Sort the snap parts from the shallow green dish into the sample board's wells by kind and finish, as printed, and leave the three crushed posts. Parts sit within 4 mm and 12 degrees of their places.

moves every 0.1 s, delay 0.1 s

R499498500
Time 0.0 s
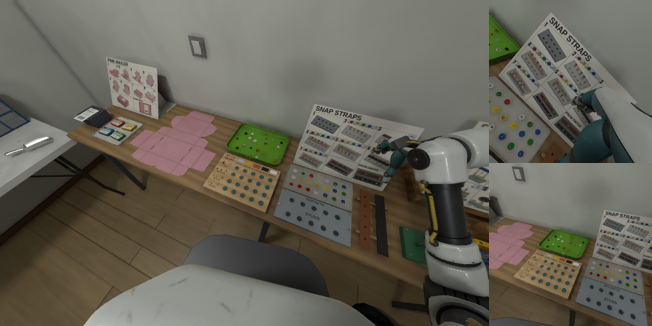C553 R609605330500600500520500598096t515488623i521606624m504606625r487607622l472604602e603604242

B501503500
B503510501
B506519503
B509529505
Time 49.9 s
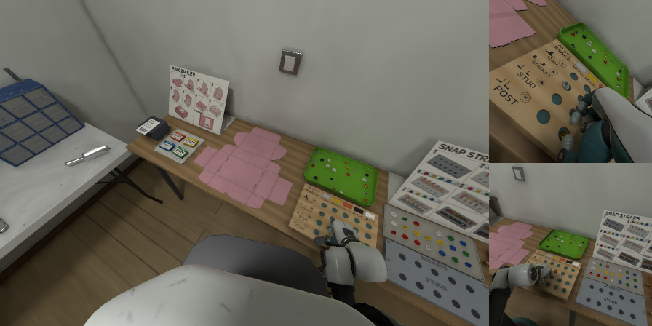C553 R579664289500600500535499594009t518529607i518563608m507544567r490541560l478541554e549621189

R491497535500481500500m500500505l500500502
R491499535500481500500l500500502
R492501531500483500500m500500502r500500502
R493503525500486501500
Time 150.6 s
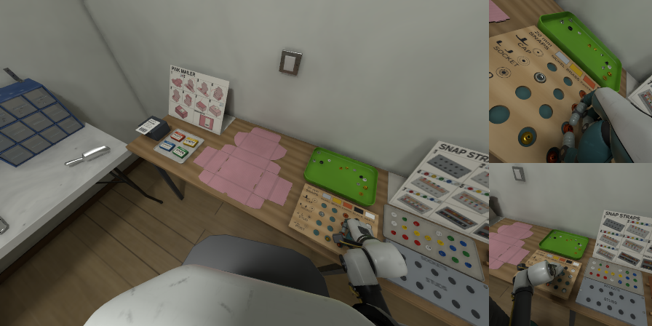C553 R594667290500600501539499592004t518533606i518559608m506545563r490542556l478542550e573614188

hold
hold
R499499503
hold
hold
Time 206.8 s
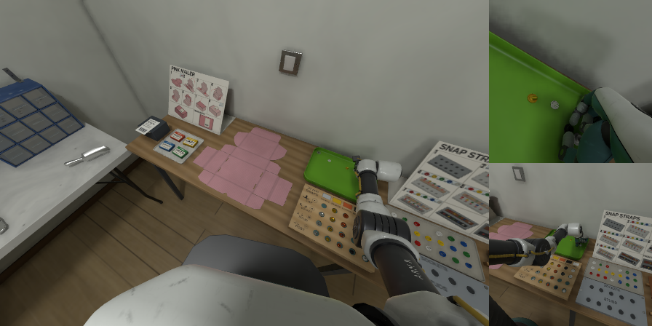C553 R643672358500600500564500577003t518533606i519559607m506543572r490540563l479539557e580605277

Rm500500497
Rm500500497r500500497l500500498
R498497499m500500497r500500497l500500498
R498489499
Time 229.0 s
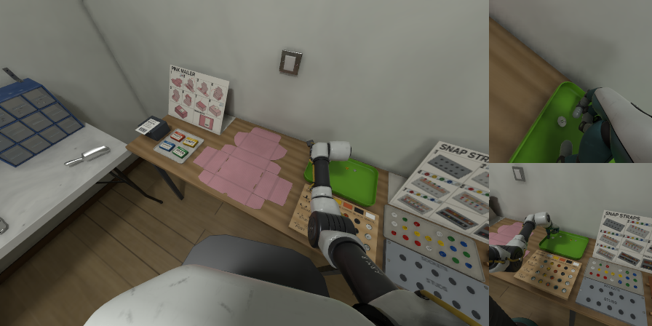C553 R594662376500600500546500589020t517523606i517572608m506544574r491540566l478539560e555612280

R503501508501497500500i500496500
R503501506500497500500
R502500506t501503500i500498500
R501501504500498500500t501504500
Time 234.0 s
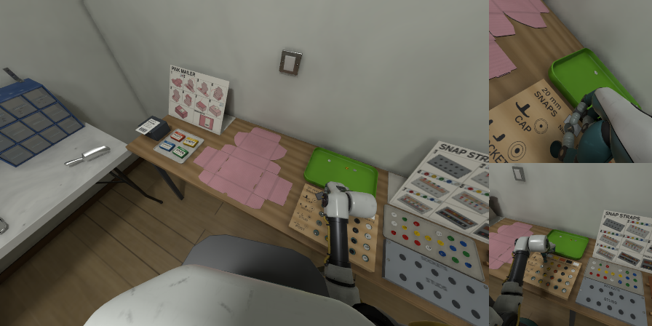C553 R586663324501600501521499598005t518532606i518561608m506545563r490542557l478541551e556631229

R497511488
R499508498
hold
hold
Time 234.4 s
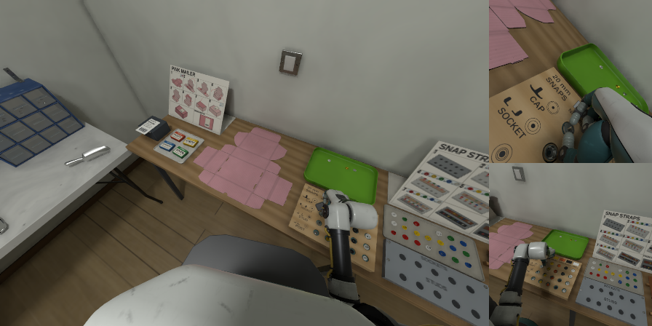C553 R585667320500600501520499598005t518532606i518561608m506545563r490542557l478541551e556630221

Rt499504499i501494497m500501499r500501499
R499499500
hold
Rt500503498i501495497m500499501r500500501
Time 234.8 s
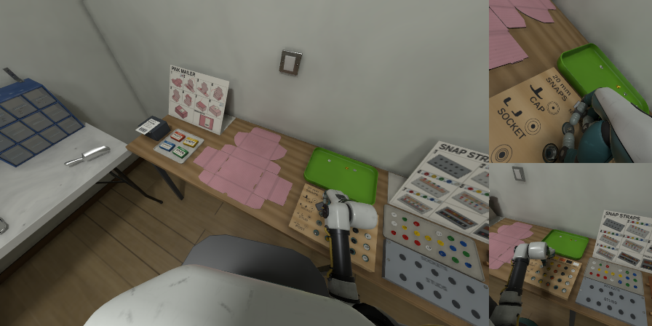C553 R585667320500600501520499598006t517532607i518560608m506545563r490543556l478541551e556630221

R499499501
hold
R499499501
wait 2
R499500501t500504498i501496498m500501499r500500499
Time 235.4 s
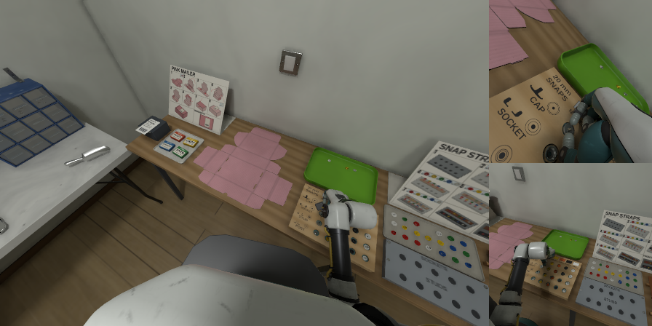C553 R585667320500600501520499598005t517532607i518560608m506544564r490543557l478541551e556630221

Rt500502499i500498499m500500499
Rt500499500i500501500m500499500r500500501
R500498500t500497500i500503500m500499501r500500501
R500491500t500494502i500505500
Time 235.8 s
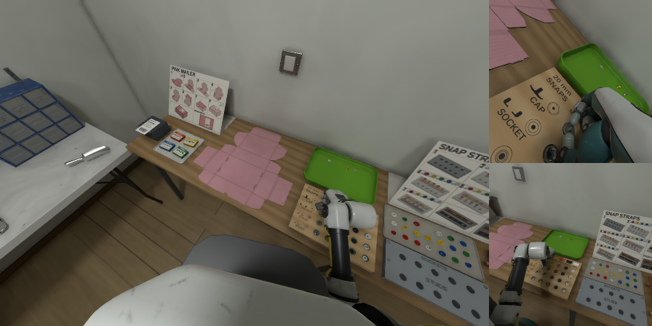C553 R585667320500600501520499598006t517531607i518561608m506544563r490543557l478541551e556630221

R500482500t499488501i498514500m500500504r500500502l500500502
R503470499t497484507i497522511m500500506r500498506l500499503
R509462498t498479514i497530518m500499507l501498506
R519458495t498470514i499529514m500500506r500500503
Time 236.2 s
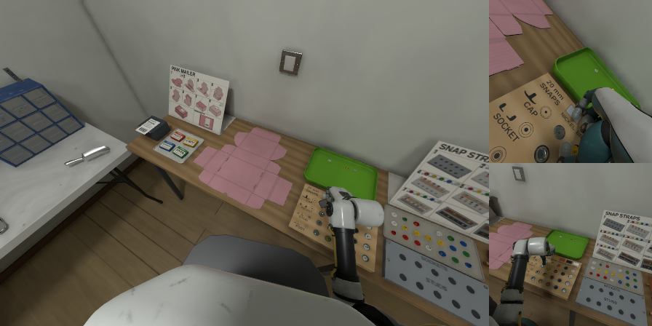C553 R586659319500600501520499598029t516517611i515579615m506544568r490542561l478541553e558630221

R527460492t502474509m500500505r500500502l500500503
R530464490t502484502i501509499r500500502l500500502
R527469491t500494499
R520476494
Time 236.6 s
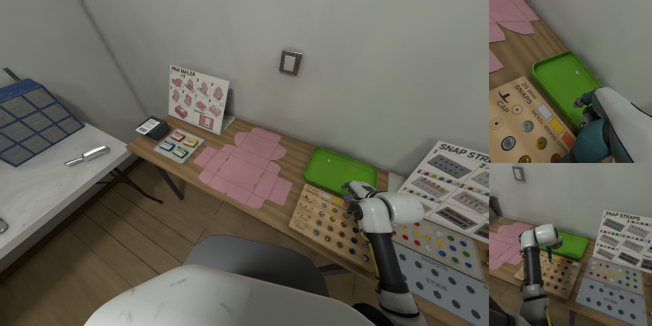C553 R597643316500600501520499598070t517489623i515604624m506543574r490541564l478539558e581621217

R514481496r500499501l501500501
R506489498
Rr500499501
R499499501
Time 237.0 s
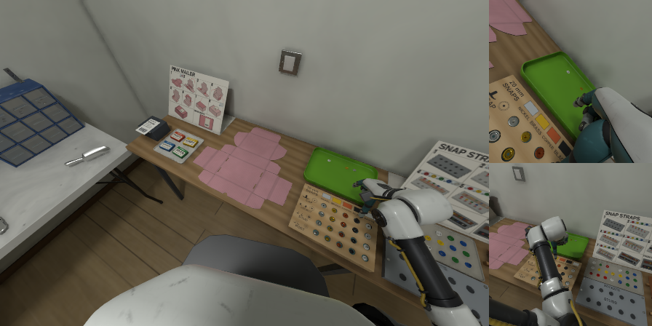C553 R602637314500600501520499598071t515488623i515605624m506543574r490540565l479539559e599607212

hold
hold
hold
hold
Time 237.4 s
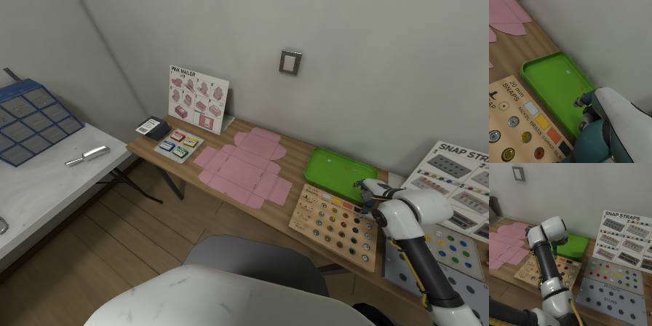C553 R602637314500600501520499598071t515488623i515605624m506543574r490540566l479539559e600607212

hold
hold
hold
hold
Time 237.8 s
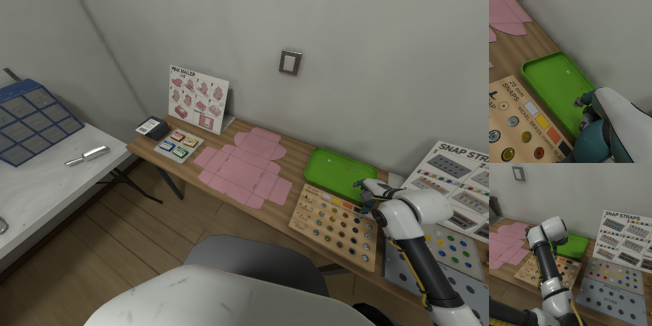C553 R602637314500600501520499598071t515488623i515605624m506543574r490540566l479539559e600607212

hold
hold
hold
hold
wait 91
done
